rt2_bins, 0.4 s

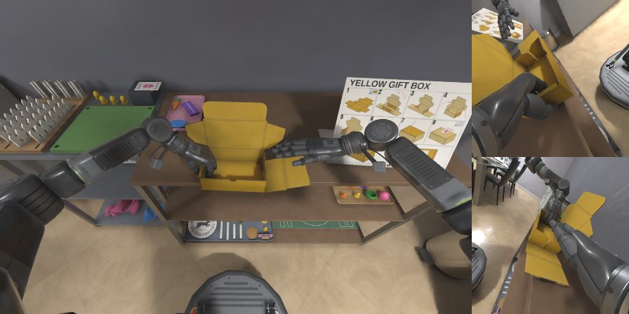R 441 -208 902, -3 36 -93, 18 92 34, 29, tips 56 104 74, 27 143 97, 4 153 102, -17 144 98, -39 122 87. L 457 116 846, 0 0 -100, 1 100 0, 5, tips 16 -38 123, 21 -58 125, 4 -60 125, -12 -60 121, -27 -60 109. Base. Head 0 49. Camera 83 -1 1396, 64 0 -77, 1 -100 0

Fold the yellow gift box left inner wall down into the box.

0 126 66 152 84 120 144 177 129 128 128 128 128 128 128 128 128 128 128 128 128 129 128 128 128 128 128 128 128 255 128 128 128 128 128 128 128 128 128 128 128 128 128 128 128 128 128 128 128 128
